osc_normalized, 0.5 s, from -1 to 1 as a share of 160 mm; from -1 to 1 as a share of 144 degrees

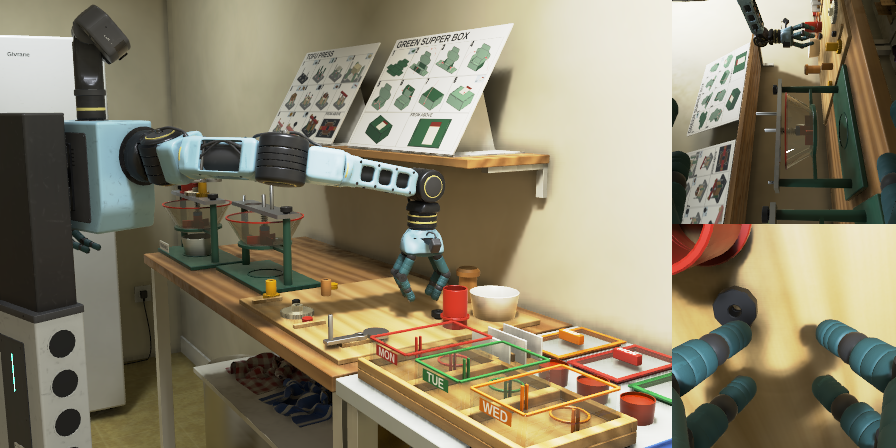R 395 -627 65, -1 2 -100, -81 59 2, 34, tips 18 -25 131, 19 25 132, -19 25 131, -19 -25 131. L 164 235 155, 21 -98 3, 3 -3 -100, 112, tips 19 66 131, 19 -66 131, -19 -66 131, -19 66 131. Base. Camera -824 -1454 448, 75 65 -16, 65 -76 -1

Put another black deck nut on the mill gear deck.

[0.060, -0.124, -0.062, -0.001, 0.002, 0.007, 0.38, 0.000, 0.000, 0.000, 0.000, 0.000, 0.000, 0.000, 0.000, 0.000, 0.000, 0.000, 0.000, 0.005, -0.001, 0.000, 0.000, 0.000, 0.000, -1.00, 0.000, 0.000, 0.000, 0.000, 0.000, 0.000, 0.000, 0.000, 0.000, 0.000, 0.000, 0.000, 0.000, 0.000, 0.000]
